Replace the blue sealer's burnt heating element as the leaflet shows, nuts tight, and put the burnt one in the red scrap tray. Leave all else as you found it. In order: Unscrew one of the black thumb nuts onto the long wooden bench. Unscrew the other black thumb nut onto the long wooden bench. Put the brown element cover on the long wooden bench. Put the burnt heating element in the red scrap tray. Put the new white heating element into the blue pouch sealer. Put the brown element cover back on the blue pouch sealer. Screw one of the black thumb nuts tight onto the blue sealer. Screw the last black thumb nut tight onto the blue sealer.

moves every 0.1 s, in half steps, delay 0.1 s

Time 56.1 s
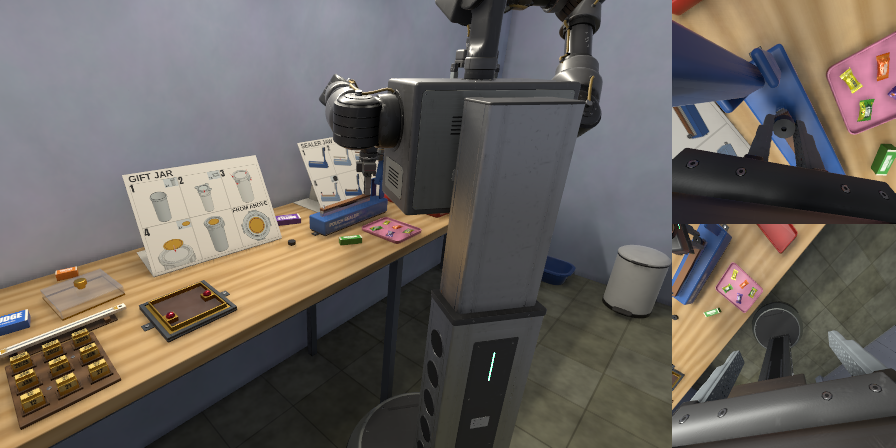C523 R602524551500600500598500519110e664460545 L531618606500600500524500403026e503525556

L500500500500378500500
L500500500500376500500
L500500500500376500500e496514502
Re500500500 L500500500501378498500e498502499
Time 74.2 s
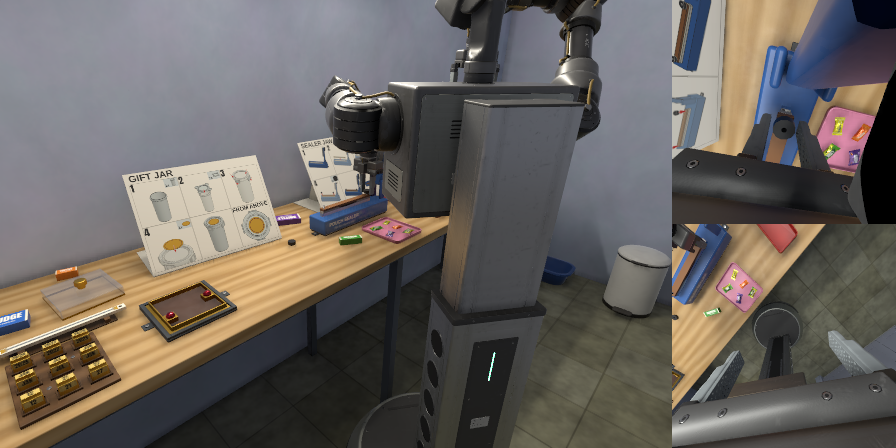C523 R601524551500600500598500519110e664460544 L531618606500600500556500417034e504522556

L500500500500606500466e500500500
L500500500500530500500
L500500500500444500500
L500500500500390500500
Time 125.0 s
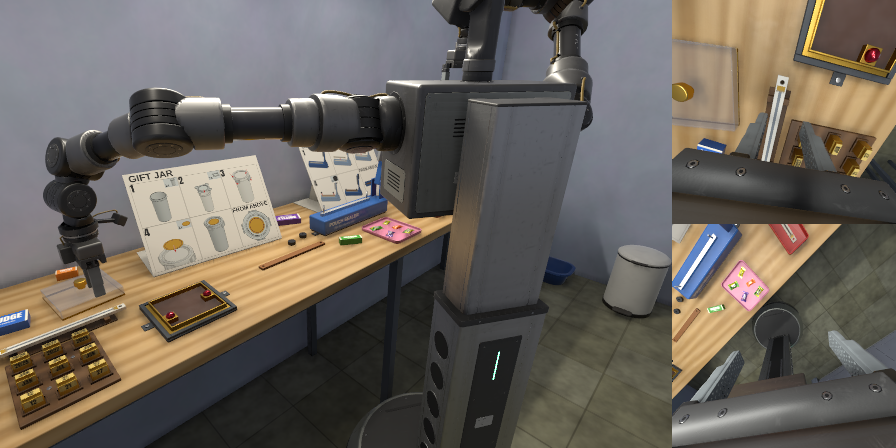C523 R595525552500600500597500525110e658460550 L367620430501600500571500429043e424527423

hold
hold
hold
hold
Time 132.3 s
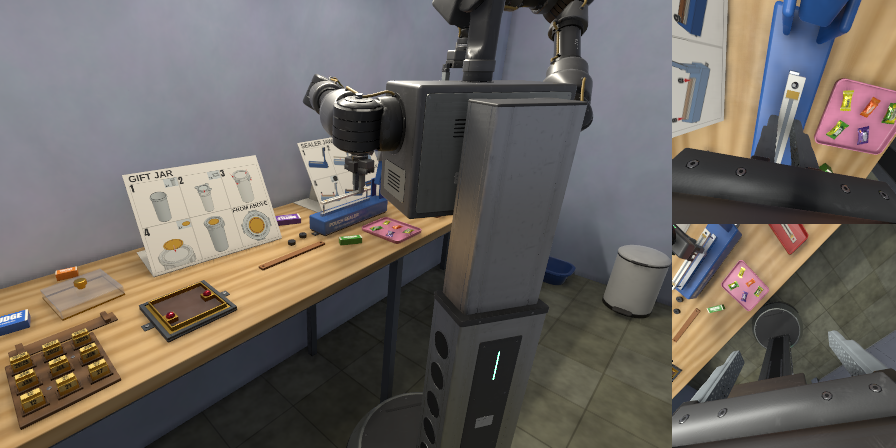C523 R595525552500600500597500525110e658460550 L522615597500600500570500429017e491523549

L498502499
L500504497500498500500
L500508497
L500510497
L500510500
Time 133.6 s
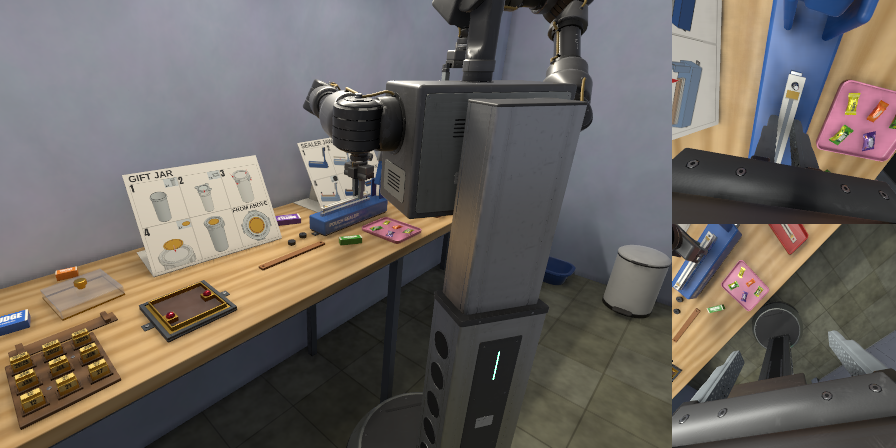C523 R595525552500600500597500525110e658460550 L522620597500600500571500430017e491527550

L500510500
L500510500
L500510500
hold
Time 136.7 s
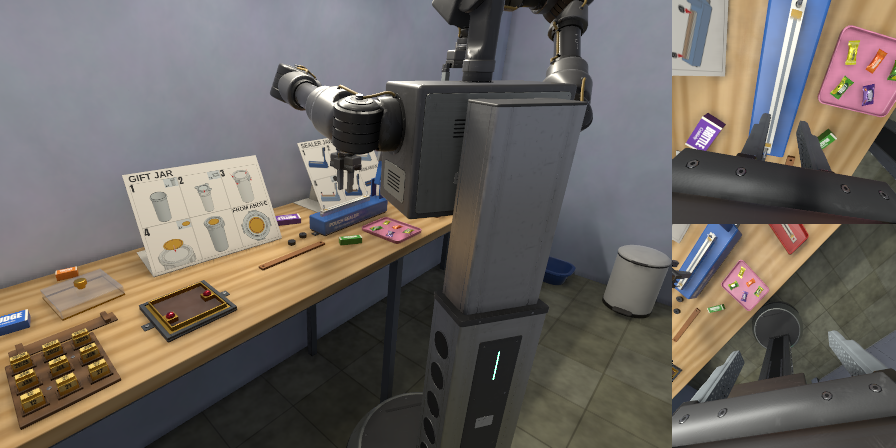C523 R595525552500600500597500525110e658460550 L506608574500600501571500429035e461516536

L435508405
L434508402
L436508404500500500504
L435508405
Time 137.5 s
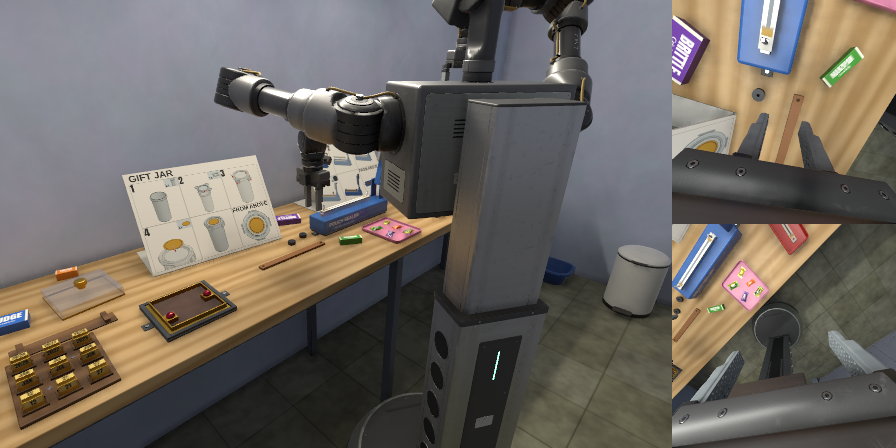C523 R595525552500600500597500525110e658461550 L479611537500600500571500429040e431518505

L436508406500502500503e445512388
L435508405e449516378
L435510405
L437516412
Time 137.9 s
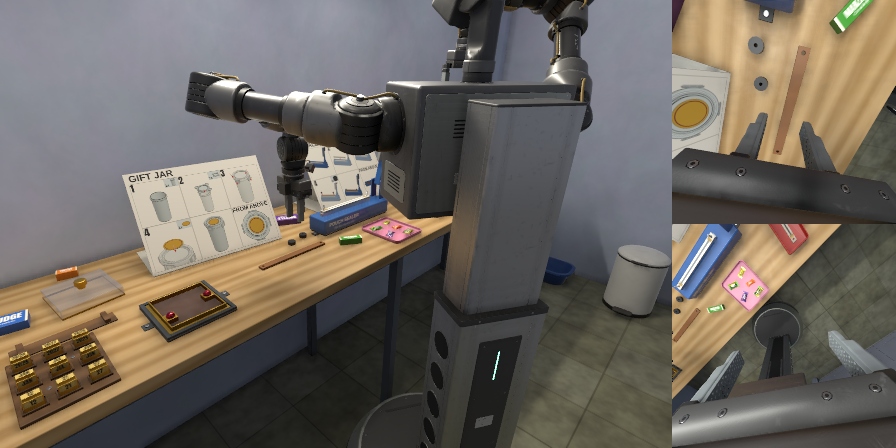C523 R595525552500600500597500525110e658460550 L466612519500600501570500429043e421521481

L446528423
L464544447
L481554472
L494550491
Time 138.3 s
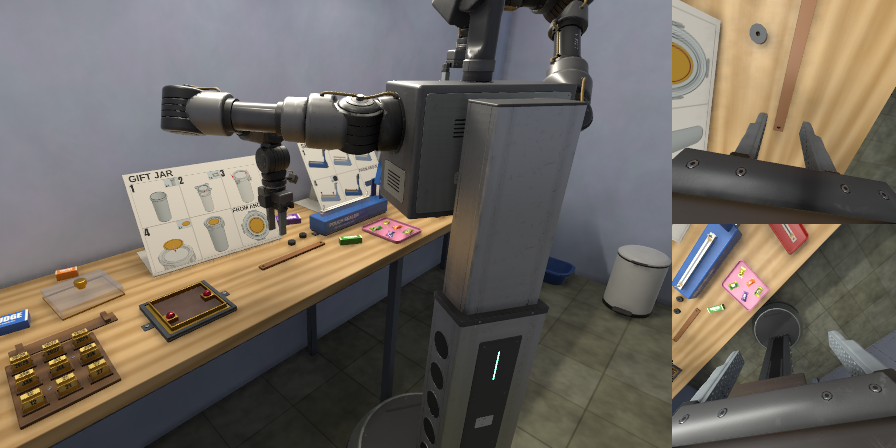C523 R595525551500600500597500525110e658460550 L457619506500600500570500429043e418528466

L500536500
L500518503
L500506500
hold
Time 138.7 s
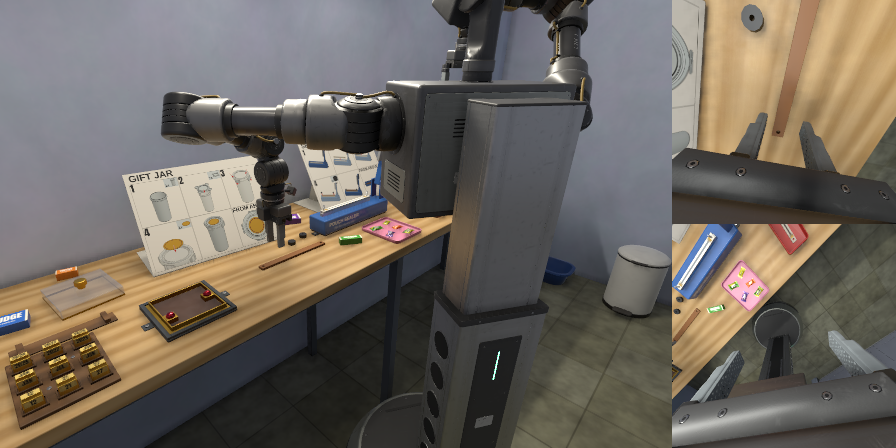C523 R595525552500600500597500525110e658460550 L456625505500600500570500429043e418530467

hold
L502502501
L502518501
L502534501500500500495
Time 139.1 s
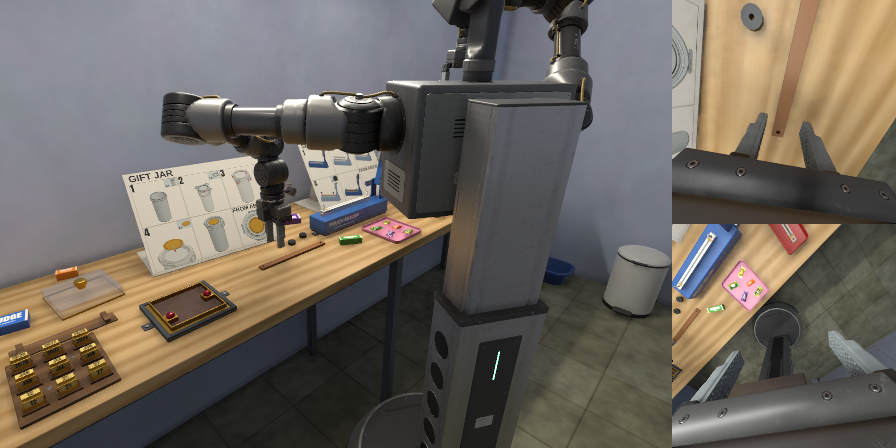C523 R595525552500600500597500525110e658460550 L456626505500600500570500429043e418531467

L500544500
L500546500500498500500
L500542500
L502536501e502528504
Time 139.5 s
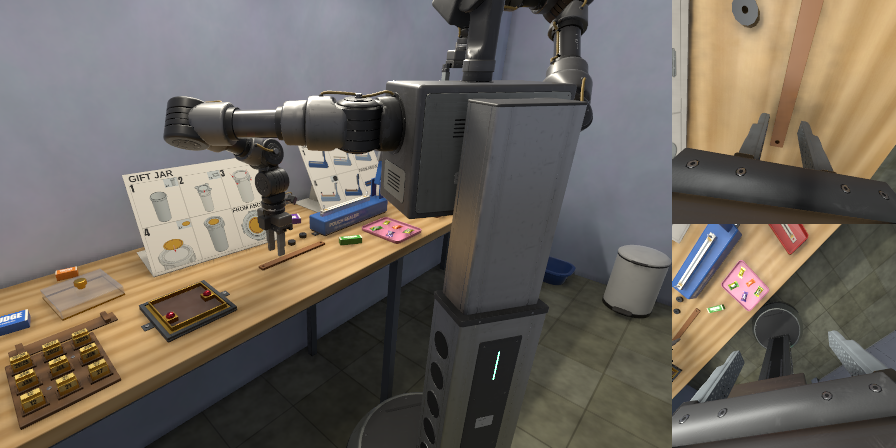C523 R595525552500600500597500525110e658460550 L457634505500600500571500429038e418534470

L502532501
L501528498
L498516499
hold
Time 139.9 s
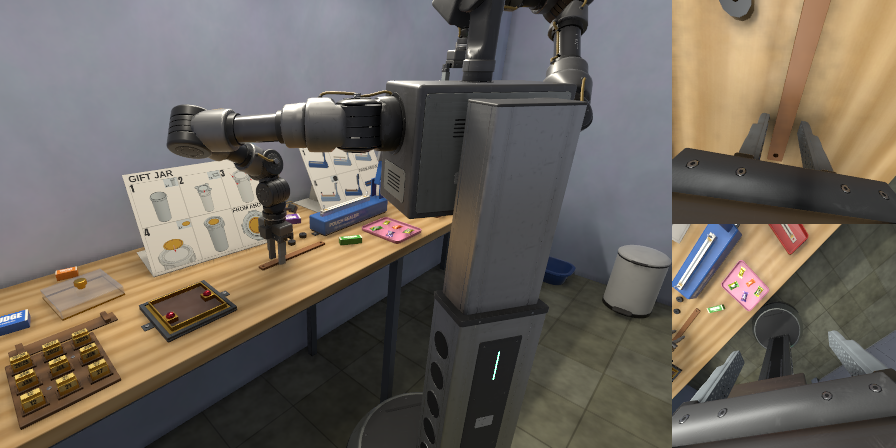C523 R595525552500600500597500525110e658460550 L457641505500600500571500429038e419538471

L500500500
L503500500500500500462
hold
L500500500
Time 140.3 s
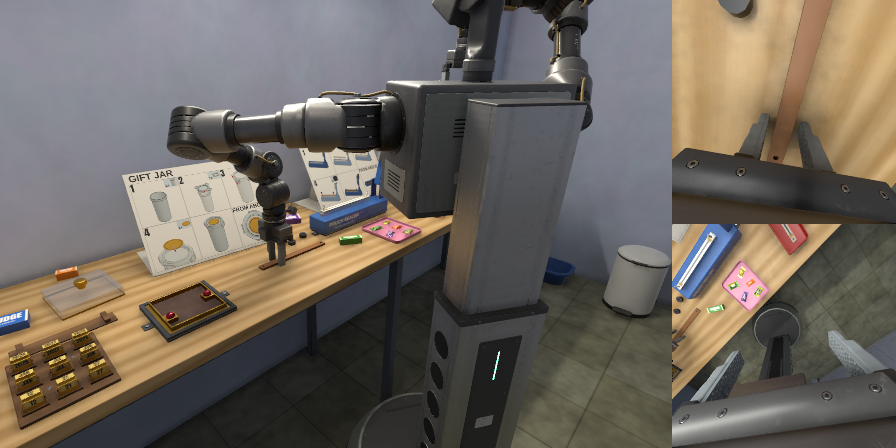C523 R595525552500600500597500525110e658460550 L457641505500600500571500429031e419538471

hold
hold
hold
L500482500
L500464500
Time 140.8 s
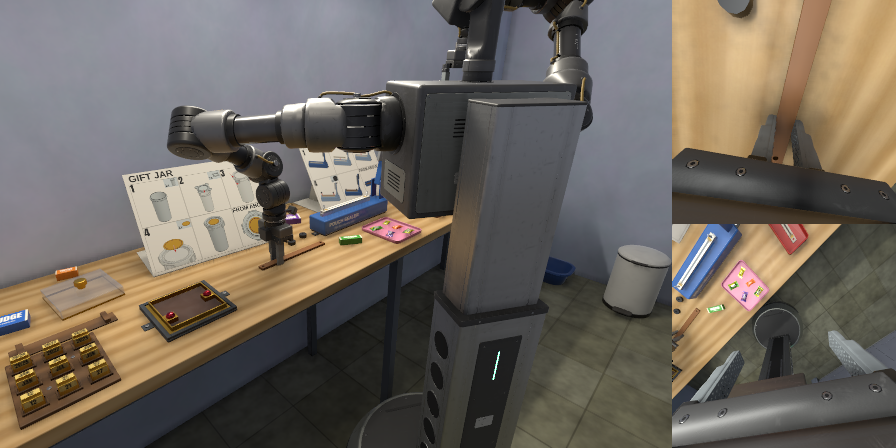C523 R595525552500600500597500525110e658460550 L457641505500600500571500429021e418538470

L502440501
L502426501
L504408505
L510404514
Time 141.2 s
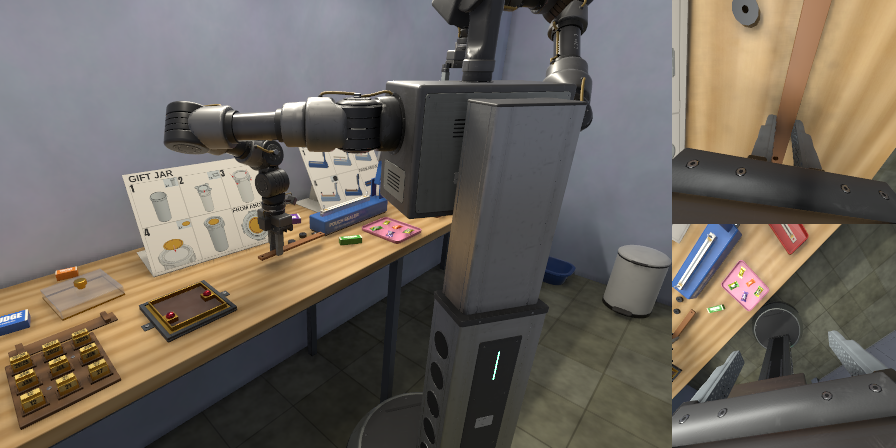C523 R595525552500600500597500525110e658460550 L457628505500600500571500429021e418533466

L524414539e506454543
L541434568e516442592
L551460587e526446619
L557478596e536462623
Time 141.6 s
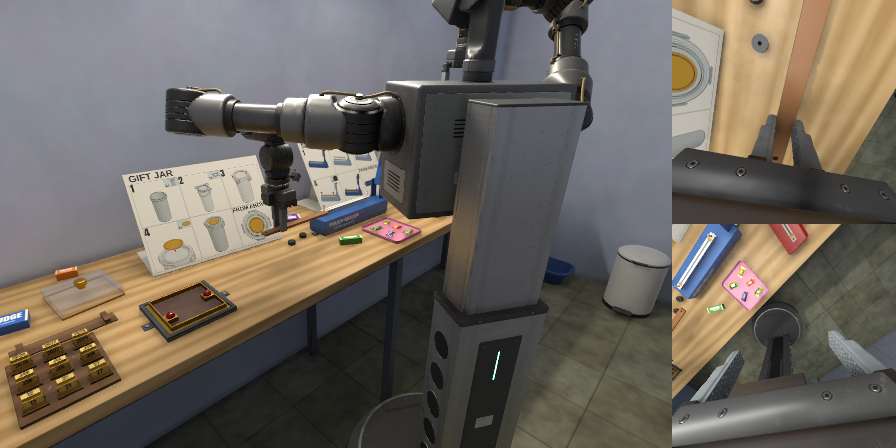C523 R595524551500600500597500525110e658460550 L462613514500600500571500429021e421523481

L560488599e542476618
L559488597e548480609
L559488597
L559488597
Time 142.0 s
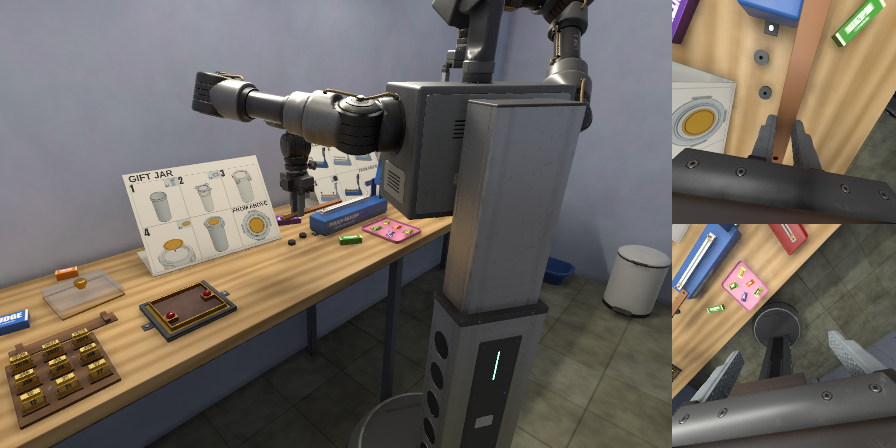C523 R595525552500600500597500525110e658461550 L474611533500600499571500429021e430518503

L560488599
L561488597e567476586
L560488599e575466582
L557488596e575474575
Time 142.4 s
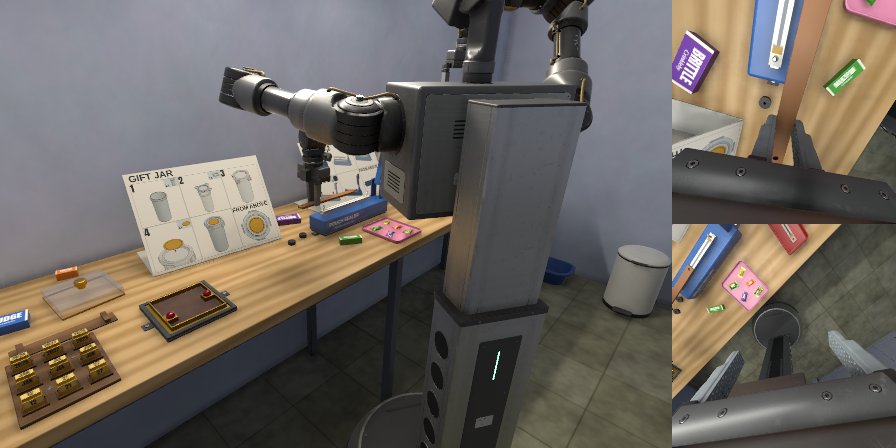C523 R595525552500600500597500525110e658460550 L486608553500600499571499429021e444514521

L555490592e575488567
L552494586
L540514565
L526534543503502500500
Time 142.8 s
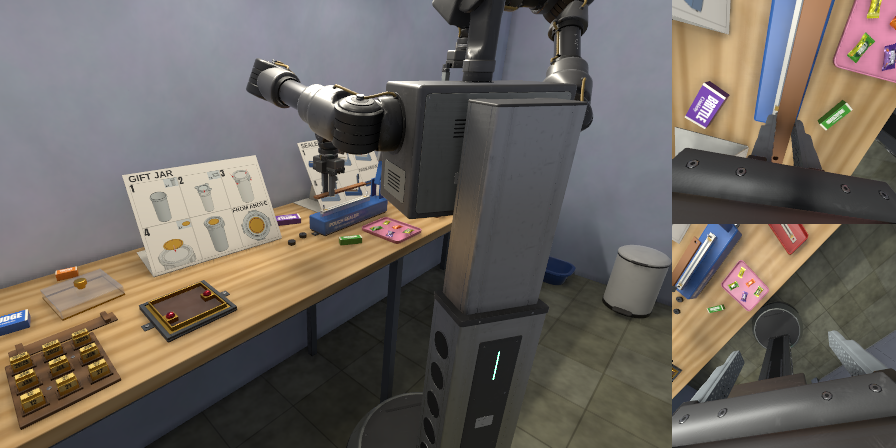C523 R595525552500600500597500525110e658460550 L497607570500600499571499429021e458513533

L512542518
L501536506
L498518499
hold
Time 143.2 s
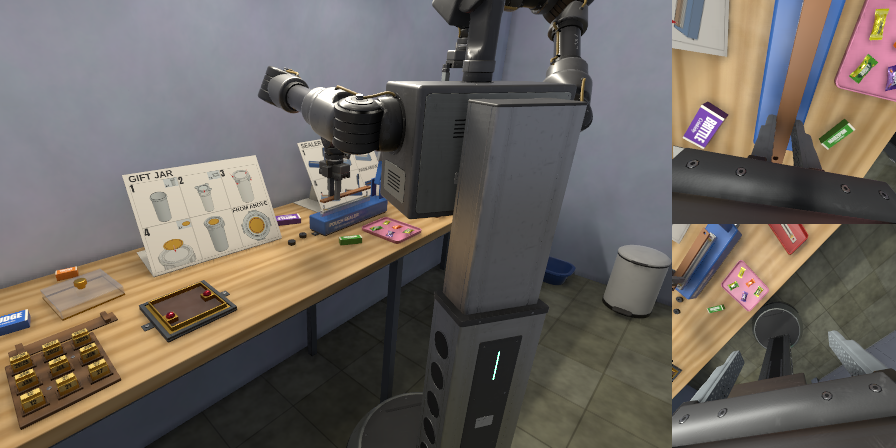C523 R595525552500600500597500525110e658460550 L499614574500600500570500429021e460518535

hold
hold
L500500500
L500502500
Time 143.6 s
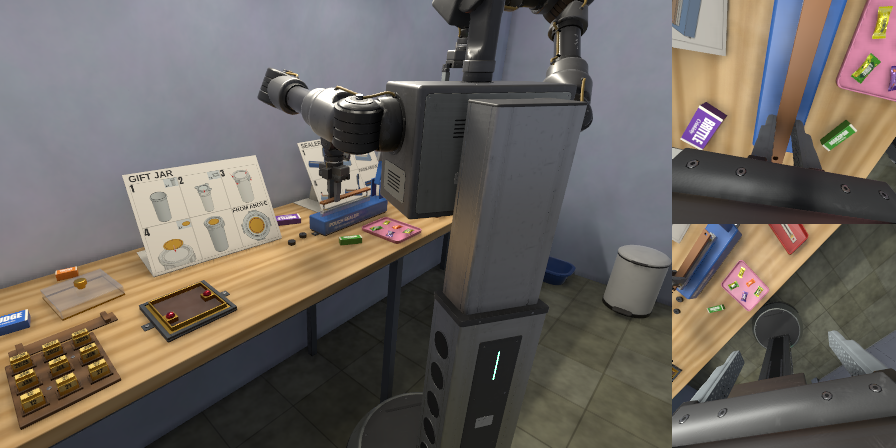C523 R595525552500600500597500525110e658460550 L499615574500600500570500429021e460519535

L499504502
L502506501500498500500
L502508501
L502510501
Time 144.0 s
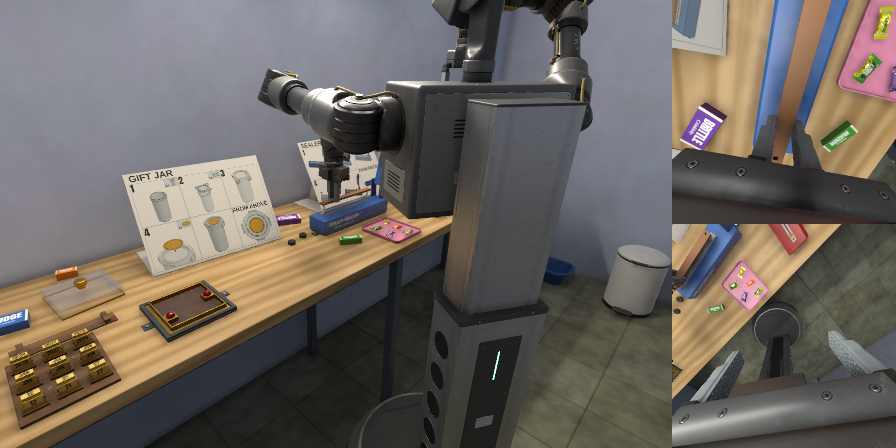C523 R595525552500600500597500525110e658460550 L499616574500600500571500429021e460519536

L500512500
L498512499
L500512500
L500512500
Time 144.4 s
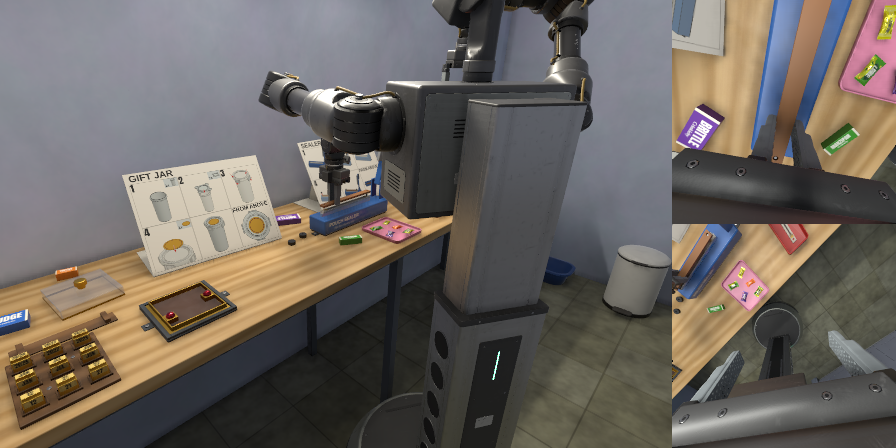C523 R595525552500600500597500525110e658460550 L499618574500600500571500429021e460521536

L500512500
L500510500
L500512500
L498510499
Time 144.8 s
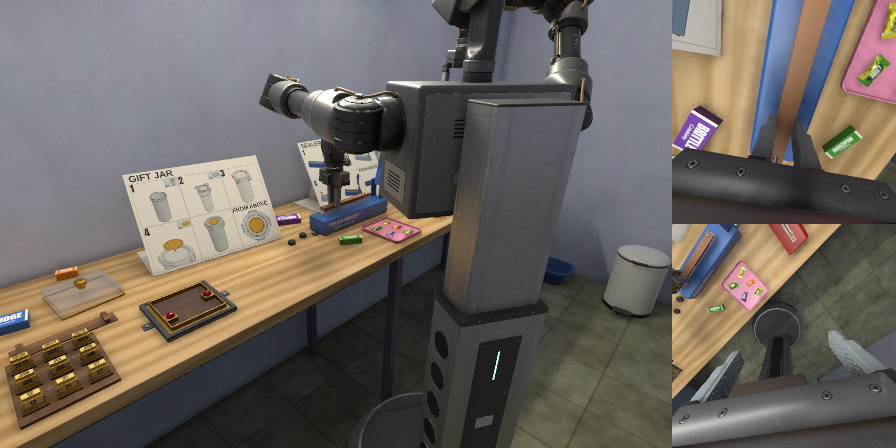C523 R595525552500600500597500525110e658460550 L499620574500600500571500429021e461523536

hold
hold
L500500500
hold
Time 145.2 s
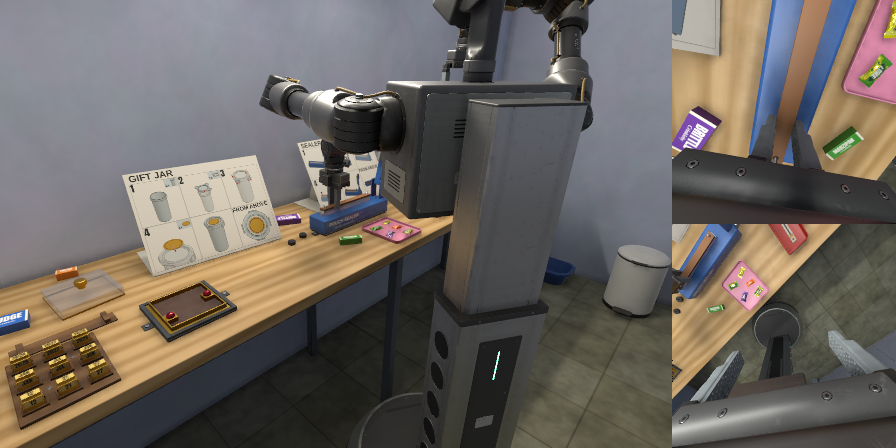C523 R595525552500600500597500525110e658460550 L499621574500600500571500429021e461523536

hold
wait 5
L500500500500500500514
hold
hold
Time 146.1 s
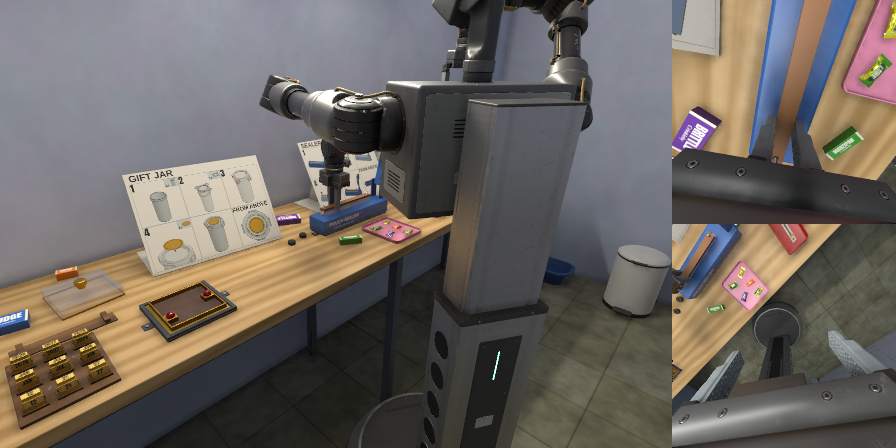C523 R595525552500600500597500525110e658460550 L499621574500600500571500429025e461523536

hold
L500496500
L500482500
L498462499
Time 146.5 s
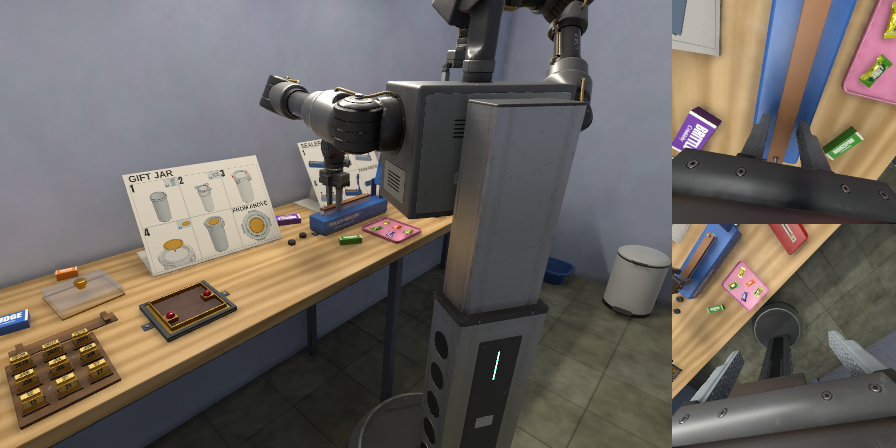C523 R595525552500600500597500525110e658460550 L499620574500600500571500429035e460522536

L494440491
L485430480500500500503
L459442454
L436464431500500500504
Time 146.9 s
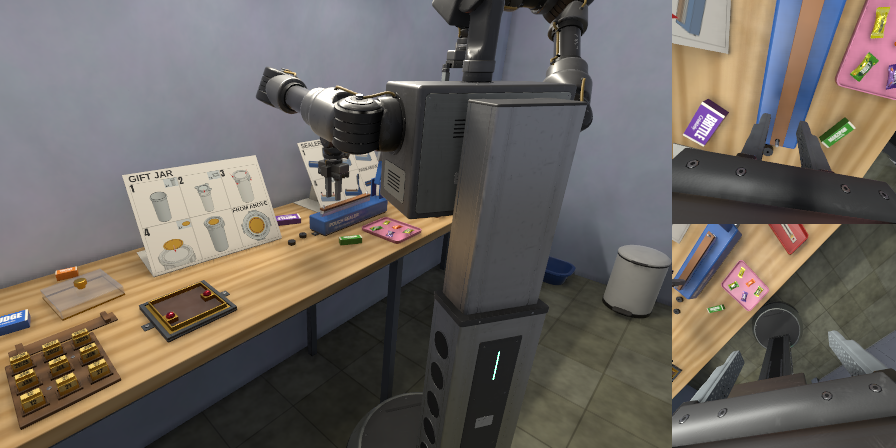C523 R595525552500600500597500525110e658460550 L497609572500600500571500429037e455515531

L422484413e420482422
R497500498 L420496409
L420500409
L421502410498500499505
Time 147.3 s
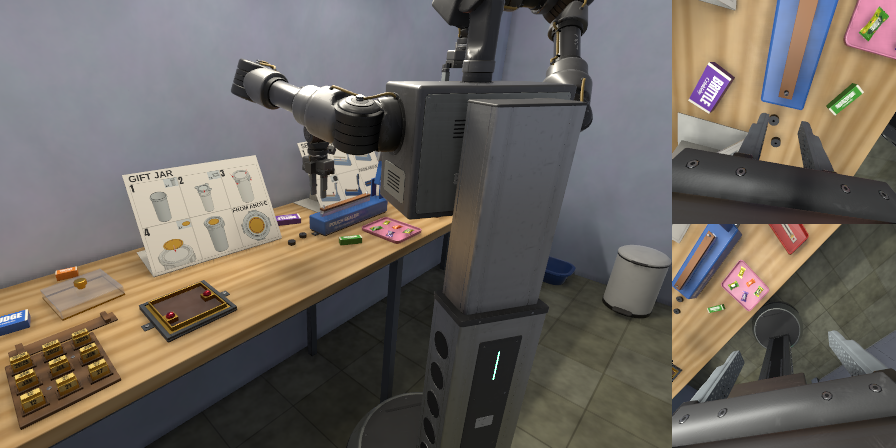C523 R595525552500600500597500525110e658461550 L482606555500600501571501429039e439513515

L423512412
L427530417
L447562440e464536443
L470586467
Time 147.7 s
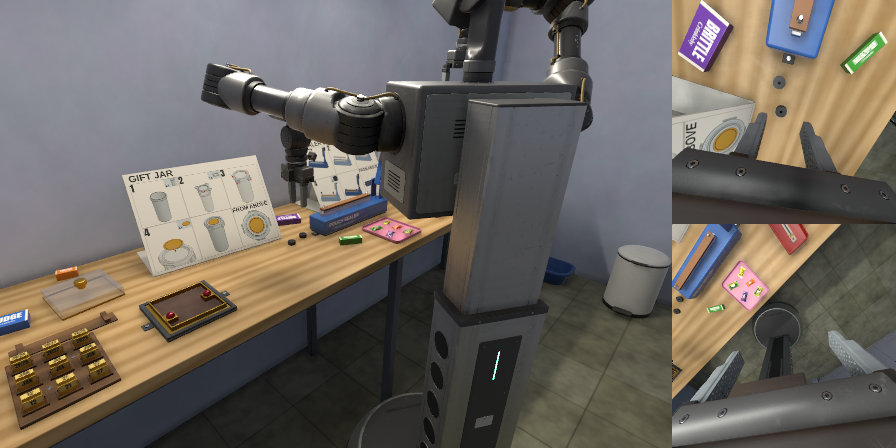C523 R595525552500600500597500525110e658461550 L467610539501600501571500429044e427518498

L488590486
L498576499
L502558501
L501542498
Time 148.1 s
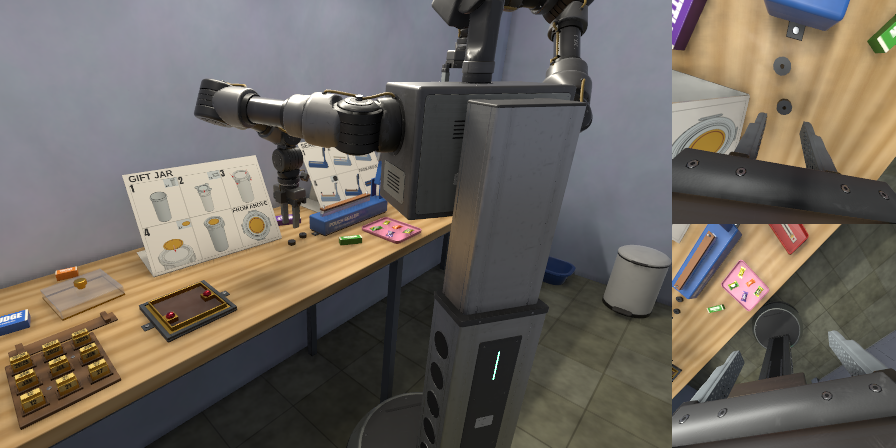C523 R595525552500600500597500525110e658461550 L464626537500600500571499429044e427527499

hold
L500506500
hold
hold
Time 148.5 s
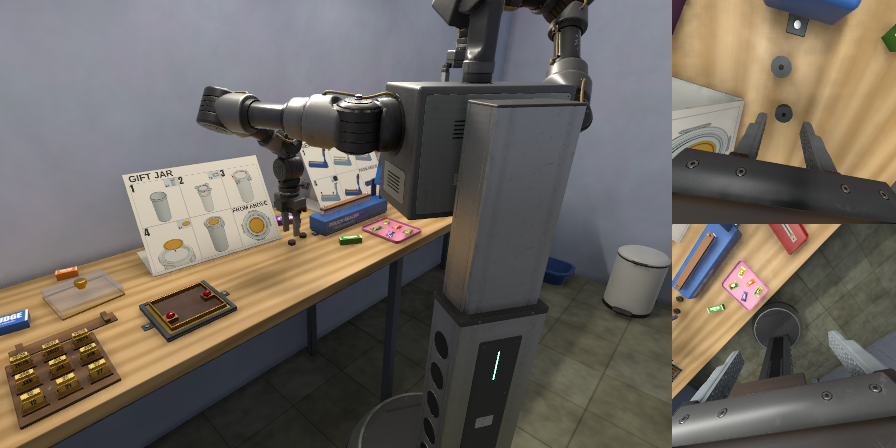C523 R595525552500600500597500525110e658461550 L464630536500600500571500429044e427529500

Re501492508 L500502500500500500495
L498514499
L498530499499500502494
L500538497
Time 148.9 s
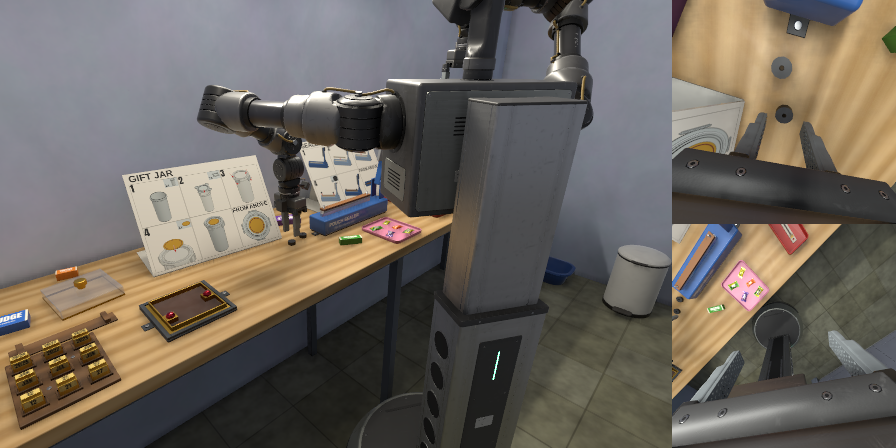C523 R595525552500600500597500525110e658460551 L464632536500600500571500429038e428530501

L502532501
L500530500
L500526500
L500516500
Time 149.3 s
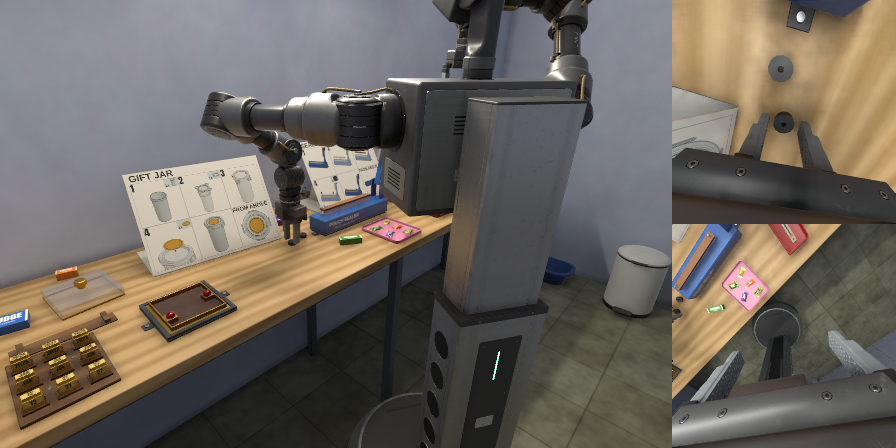C523 R595525552500600500597500525110e659460551 L464639536500600499571500429038e429534502

L500506500
L500500500
L500500500500500500462
hold
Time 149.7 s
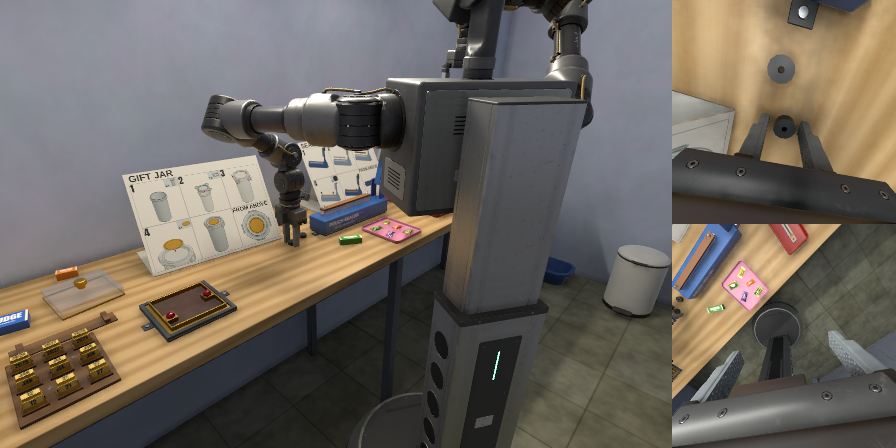C523 R595525552500600500597500525110e659460551 L464640536500600500571500429038e429535502

hold
hold
hold
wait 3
L500482500
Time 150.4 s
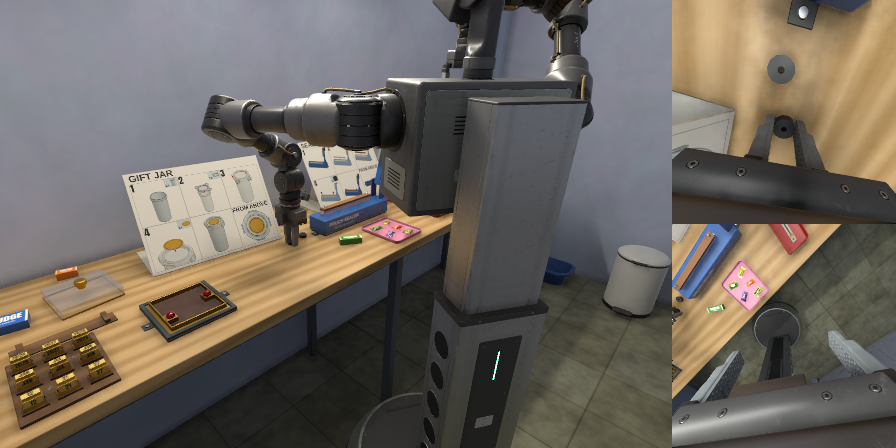C523 R595525552500600500597500525110e658460551 L464640536500600499571500429025e429535502

L500462500
L500440500
Re501500498 L501426498e493452485
L503408500e495440487
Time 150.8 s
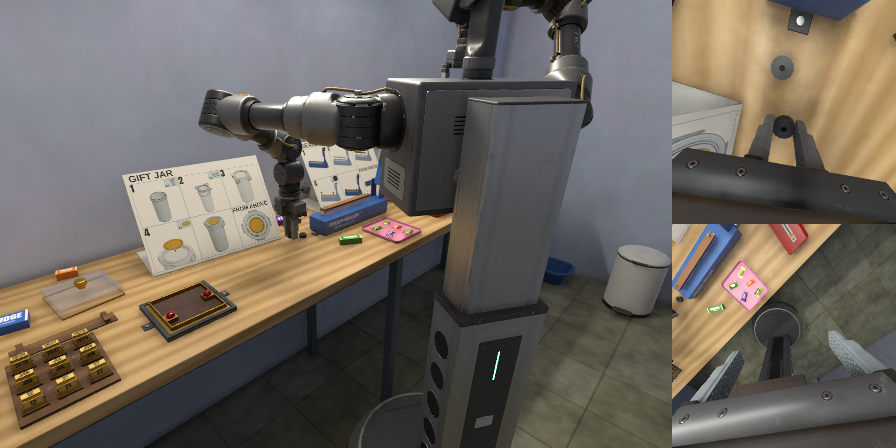C523 R595525552500600500597500525110e658460551 L464630536500600500571500429025e427529500

L503396502500500500500e495434482
L511398512500498500500e503438495
L521412522500492500500e514448512
L534436539500480500500
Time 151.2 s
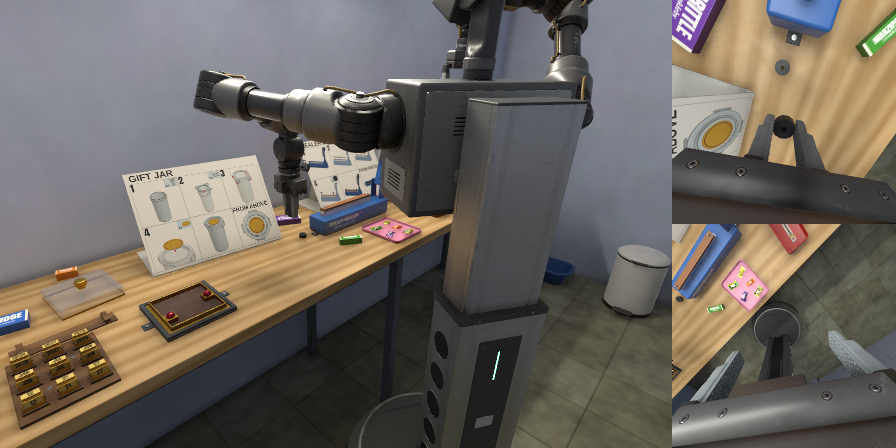C523 R595525551500600500597500525110e659459551 L466610538500600501572501431025e428516499

L543466547498468499500
L552486558498460499500
L557496565500460500500
L559500569500460500500
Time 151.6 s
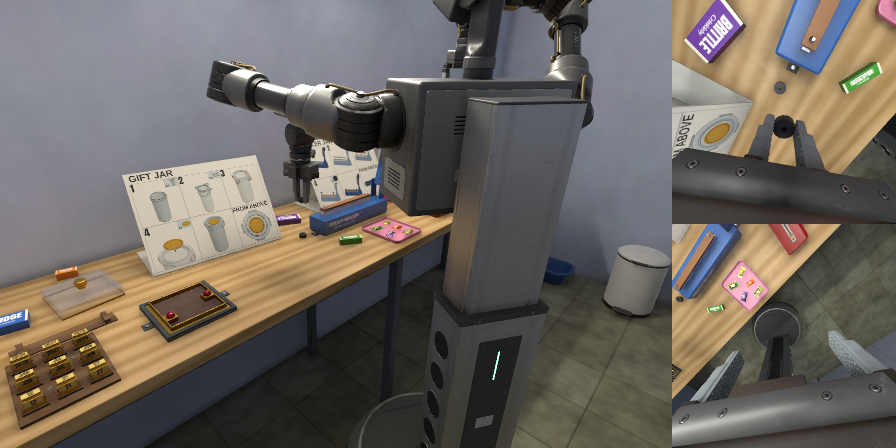C523 R595525552500600500597500525110e659460551 L476606549500600500587500450025e435514511

L558498567501460498500
L556500564501462498500e552500561
L550504557502464501500e551500556
L538520544502474501500
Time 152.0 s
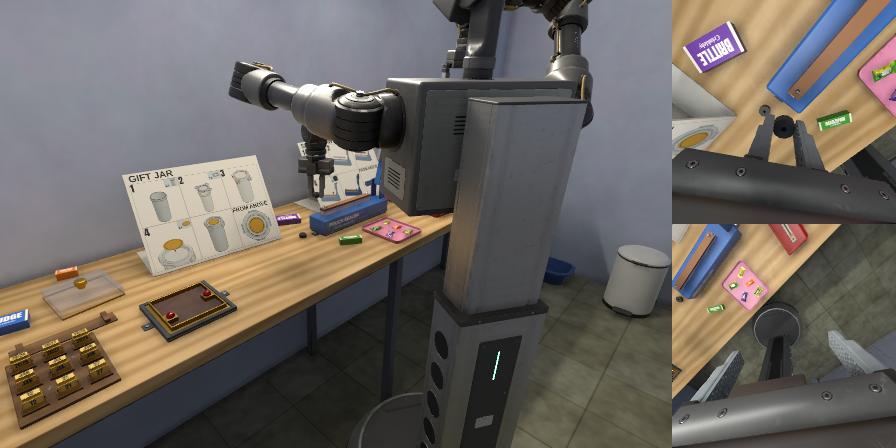C523 R595525552500600500597500525110e658460551 L487606562500600500597500475025e446514523

L525534527500484500500
L511538512501492498500
L502532504
L500520500
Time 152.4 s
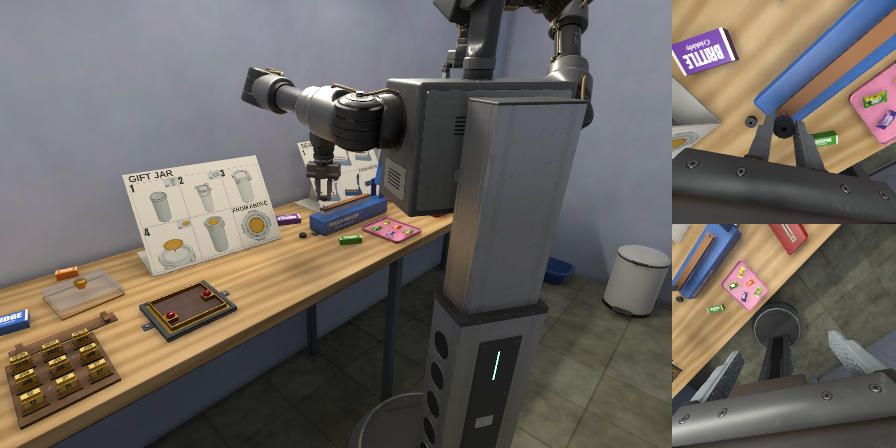C523 R595525552500600500597500525110e659460550 L490613565500600500598500483025e449519528

hold
hold
hold
hold
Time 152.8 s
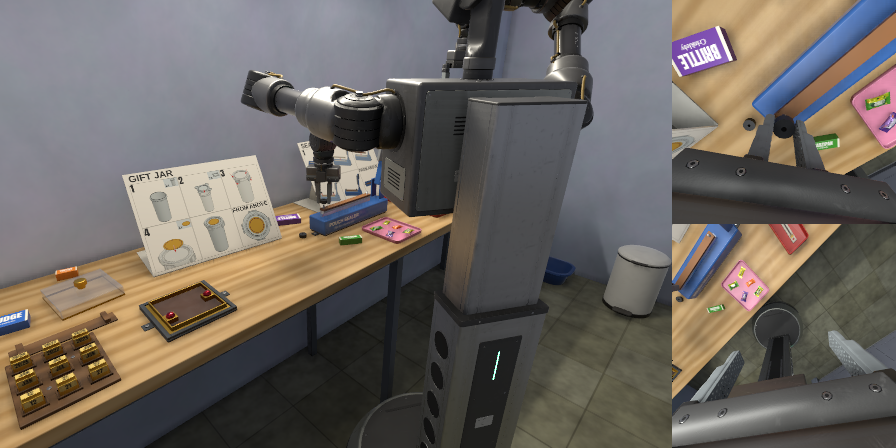C523 R595525552500600500597500525110e659460550 L490614565500600500598500482025e449520528

L498502499499500502500
L497506500
L498510499
L500512500
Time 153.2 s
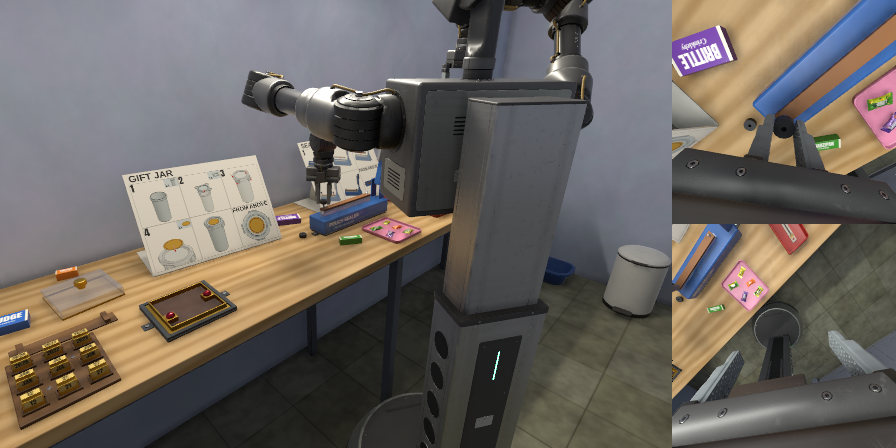C523 R595525552500600500597500525110e659460550 L490615565500600500598500482025e450520528

L500514500
L500514500
L500510500
hold
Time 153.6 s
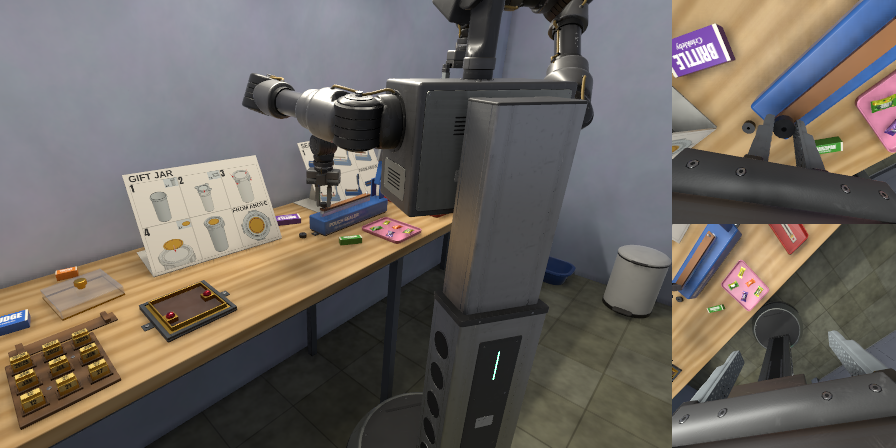C523 R595525552500600500597500525110e659460550 L490617565500600500598500482026e450522528

hold
hold
L500502500500546500500
L500502500500594500500e507482505
L500502500500620500500
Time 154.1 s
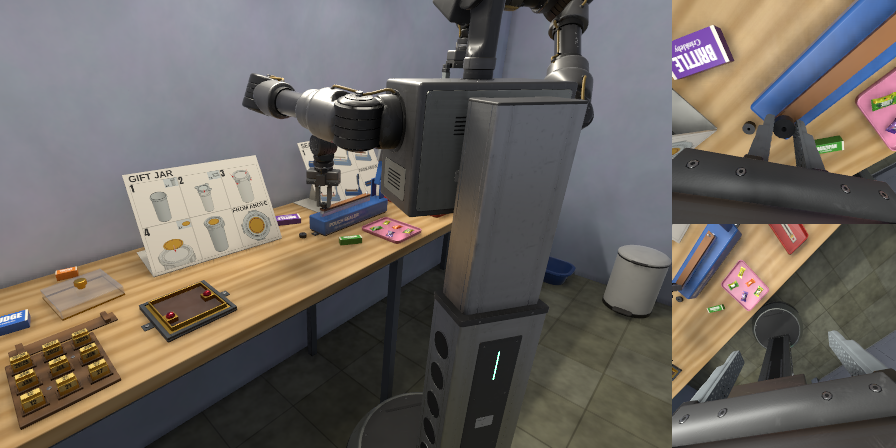C523 R595525552500600500597500525110e659460551 L490617565500600500593500464025e450521529

L500502500500622500500
L500502500500622500500e508484503
L500502500500624500500
L500502500500622500500e509482504
